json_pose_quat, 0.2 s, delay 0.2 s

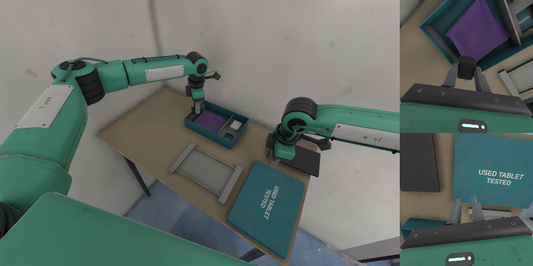R 504 -120 912, 0 0 -100, -100 -1 0, 21. L 705 216 903, 0 1 -100, -88 -47 0, 35. Base. Head 17 48. Camera 131 24 1404, 64 20 -74, 29 -96 0
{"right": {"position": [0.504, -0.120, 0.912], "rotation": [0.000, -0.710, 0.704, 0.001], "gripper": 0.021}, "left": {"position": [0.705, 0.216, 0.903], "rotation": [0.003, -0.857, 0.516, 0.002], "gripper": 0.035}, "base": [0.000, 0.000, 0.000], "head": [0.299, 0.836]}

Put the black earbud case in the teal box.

{"right": {"position": [0.505, -0.121, 0.912]}, "left": {"position": [0.669, 0.118, 0.903], "rotation": [0.001, -0.953, 0.303, 0.000], "gripper": 0.025}}
